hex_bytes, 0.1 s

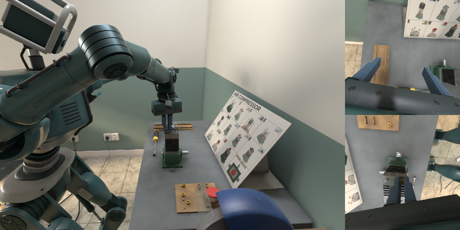R -25 321 634, 0 100 0, -94 0 -33, 9. L 11 284 908, 50 87 -6, -13 0 -99, 98. Base. Camera 497, 0 38 93, 100 1 0

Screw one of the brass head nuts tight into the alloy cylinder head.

800800800800800800CE58008008008008008001AC800800800
